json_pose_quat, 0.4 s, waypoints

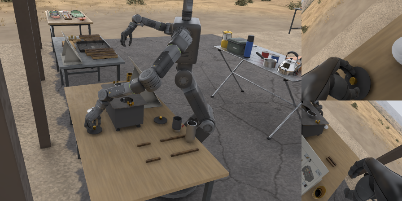R 449 -340 342, 0 0 -100, 71 71 0, 34, tips 15 22 124, 24 71 125, 6 72 125, -10 40 66, -21 39 60. L 484 435 31, -12 -7 -99, -86 -49 14, 34, tips 15 -22 125, 24 -71 125, 6 -71 125, -10 -40 66, -21 -39 59. Base. Camera 19 1679 883, 9 -89 -45, -99 -13 4
{"right": {"position": [0.449, -0.340, 0.342], "rotation": [0.000, -0.381, -0.924, 0.001], "gripper": 0.034, "thumb": [0.015, 0.022, 0.124], "index": [0.024, 0.071, 0.125], "middle": [0.006, 0.072, 0.125], "ring": [-0.010, 0.040, 0.066], "little": [-0.021, 0.039, 0.060]}, "left": {"position": [0.484, 0.435, 0.031], "rotation": [0.060, 0.862, -0.503, -0.036], "gripper": 0.034, "thumb": [0.015, -0.022, 0.125], "index": [0.024, -0.071, 0.125], "middle": [0.006, -0.071, 0.125], "ring": [-0.010, -0.040, 0.066], "little": [-0.021, -0.039, 0.059]}, "base": [0.000, 0.000, 0.000]}

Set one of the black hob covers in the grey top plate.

{"right": {"thumb": [0.015, 0.023, 0.124]}, "left": {"gripper": 0.019, "thumb": [0.015, -0.031, 0.125], "index": [0.024, -0.063, 0.125], "middle": [0.006, -0.062, 0.125], "ring": [-0.010, -0.040, 0.065]}}
